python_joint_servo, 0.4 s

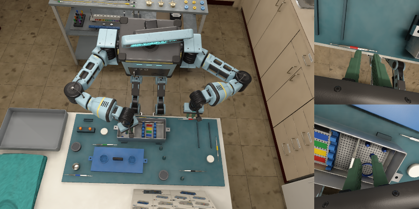R joints 112 30 -91 103 86 -87 42, 481 -105 112, 0 1 -100, 52 -85 0, 19. L joints 109 62 -79 129 91 -95 66, 390 263 164, 0 -1 -100, -2 -100 1, 21. Torso joints 421. Base. Camera 976 4 1358, -48 4 -88, -2 100 5
right.servo_j([1.948, 0.522, -1.592, 1.795, 1.505, -1.525, 0.725])
right.gripper.move(0.019)
left.servo_j([1.906, 1.086, -1.385, 2.251, 1.592, -1.666, 1.147])
left.gripper.move(0.021)
torso.move(0.421)
base.move(0.000, 0.000, 0.000)

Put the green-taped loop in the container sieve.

right.servo_j([1.948, 0.620, -1.587, 1.769, 1.506, -1.527, 0.298])
